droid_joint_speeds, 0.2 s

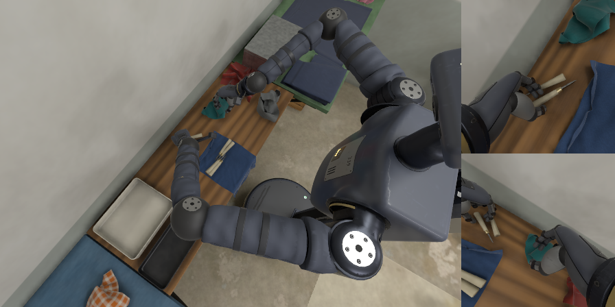R joints 92 39 -116 105 43 -50 94, 572 -117 103, 1 17 -99, 100 0 1, 27, tips 15 26 124, 24 68 126, 6 68 125, -10 40 66, -22 39 59. L joints 87 23 -125 77 62 -23 50, 631 84 15, 0 0 -100, -86 52 0, 24, tips 15 -27 124, 24 -66 125, 6 -66 125, -10 -40 66, -22 -39 60. Torso joints 716. Base. Camera 311 347 876, 14 -35 -92, -85 -52 7

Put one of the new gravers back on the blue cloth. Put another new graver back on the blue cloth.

[0.00, 0.00, 0.00, 0.00, 0.00, 0.00, 0.00, 0.72, 0.000, 0.000, 0.000, 0.000, 0.000, 0.000, 0.000, 0.000, 0.000, 0.000, 0.000, 0.000, 0.000, 0.000, 0.000, 0.00, 0.00, 0.00, 0.00, 0.00, 0.00, 0.00, 0.78, -0.001, -0.016, 0.000, 0.000, 0.007, 0.000, 0.000, 0.009, -0.001, 0.000, 0.000, 0.000, 0.000, 0.000, 0.000, 0.000, 0.000, 0.000, 0.00]
